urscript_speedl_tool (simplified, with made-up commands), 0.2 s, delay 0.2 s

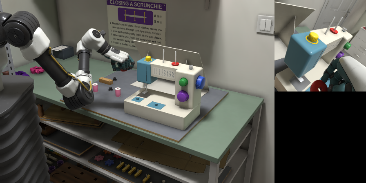R -74 548 1414, 17 97 19, 97 -14 -18, 19, tips 17 23 107, 17 69 108, 6 43 69, -10 41 61, -22 40 55. Base. Camera 1570, -1 42 91, 100 2 0

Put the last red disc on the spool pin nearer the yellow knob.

speedl(in_tool([0.074, 0.201, -0.101, 0.07, -0.17, -0.13]), a=5)
rq_move(213)
set_thumb([0.000, 0.000, 0.000])
set_index([0.000, 0.000, 0.000])
set_middle([0.000, 0.000, 0.000])
set_ring([0.000, 0.000, 0.000])
set_little([0.000, 0.000, 0.000])
set_base([0.000, 0.000, 0.00])
